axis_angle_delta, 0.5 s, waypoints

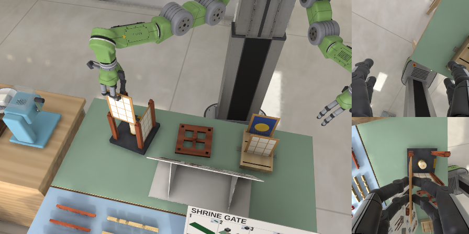R 506 -606 1142, 2 0 -100, -96 28 -1, 0, tips 18 -6 146, 18 8 146, -18 8 146, -18 -7 146. L 427 289 1011, 0 0 -100, 32 -95 0, 126, tips 18 74 147, 18 -74 147, -18 -74 147, -18 74 147. Base. Camera 1245 -310 2031, -59 -5 -80, -9 100 0

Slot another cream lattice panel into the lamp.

right position: 0.0 0.0 -12.2; rotation: 0.20 0.25 -0.95 0.5; thumb: 0.0 1.2 -0.5; index: 0.0 -1.9 -1.0; middle: 0.0 -1.9 -1.0; ring: 0.0 1.9 -0.9
left position: 0.0 0.0 0.0
base: 0.0 0.0 0.0
